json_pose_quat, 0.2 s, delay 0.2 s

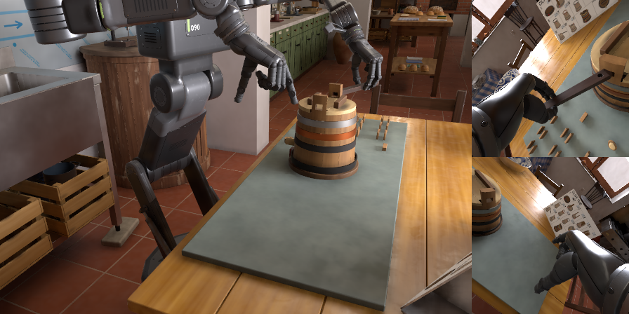R 495 -239 1092, 1 1 -100, 87 49 1, 72, tips 15 -12 123, 15 106 124, 6 44 74, -10 40 66, -21 39 60. L 467 291 1012, 0 -2 -100, -99 13 0, 13, tips 14 -31 124, 23 -59 126, 6 -60 125, -10 -43 56, -22 -41 51. Base. Camera 982 -869 1315, -62 67 -41, 74 67 -2
{"right": {"position": [0.495, -0.239, 1.092], "rotation": [0.001, 0.503, 0.864, 0.004], "gripper": 0.072, "thumb": [0.015, -0.012, 0.123], "index": [0.015, 0.106, 0.124], "middle": [0.006, 0.044, 0.074], "ring": [-0.010, 0.040, 0.066], "little": [-0.021, 0.039, 0.060]}, "left": {"position": [0.467, 0.291, 1.012], "rotation": [0.007, 0.661, -0.750, 0.009], "gripper": 0.013, "thumb": [0.014, -0.031, 0.124], "index": [0.023, -0.059, 0.126], "middle": [0.006, -0.060, 0.125], "ring": [-0.010, -0.043, 0.056], "little": [-0.022, -0.041, 0.051]}, "base": [0.000, 0.000, 0.000]}

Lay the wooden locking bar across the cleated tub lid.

{"right": {"position": [0.494, -0.239, 1.092], "gripper": 0.071, "index": [0.015, 0.105, 0.123]}, "left": {"position": [0.430, 0.285, 1.013], "rotation": [0.006, 0.754, -0.657, 0.010], "gripper": 0.000, "thumb": [0.016, -0.044, 0.120], "index": [0.023, -0.052, 0.124], "middle": [0.006, -0.055, 0.123]}}
